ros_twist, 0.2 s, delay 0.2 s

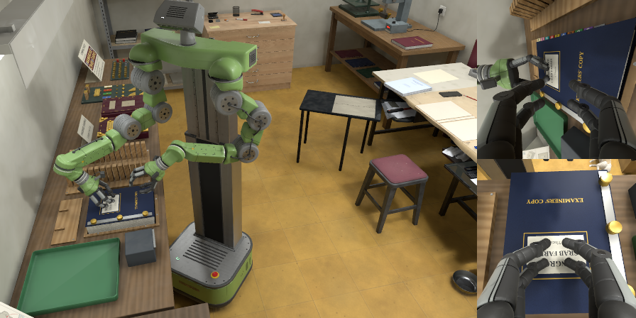R 423 -224 66, -33 40 -86, 77 64 0, 16, tips 18 -16 146, 18 17 147, -18 20 146, -18 -22 146. L 342 -117 130, 46 -62 -64, -39 51 -77, 37, tips 18 27 147, 18 -27 147, -18 -27 147, -18 27 147. Base. Camera 1286 895 1208, -72 -38 -58, -46 89 -1

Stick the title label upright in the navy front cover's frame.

right_twist: {linear: {x: -0.066, y: 0.078, z: -0.004}, angular: {x: 0.00, y: 0.00, z: 0.00}}
right_gripper: {position: 0.004}
right_thumb: {thumb_x: 0.000, thumb_y: 0.011, thumb_z: -0.008}
right_index: {index_x: 0.000, index_y: -0.023, index_z: -0.013}
right_middle: {middle_x: 0.000, middle_y: -0.013, middle_z: -0.009}
right_ring: {ring_x: 0.000, ring_y: 0.018, ring_z: -0.008}
left_twist: {linear: {x: 0.007, y: -0.006, z: -0.002}, angular: {x: 0.00, y: 0.00, z: 0.00}}
left_gripper: {position: 0.037}
left_thumb: {thumb_x: 0.000, thumb_y: 0.000, thumb_z: 0.000}
left_index: {index_x: 0.000, index_y: 0.000, index_z: 0.000}
left_middle: {middle_x: 0.000, middle_y: 0.000, middle_z: 0.000}
left_ring: {ring_x: 0.000, ring_y: 0.000, ring_z: 0.000}
cmd_vel: {linear: {x: 0.000, y: 0.000}, angular: {z: 0.00}}
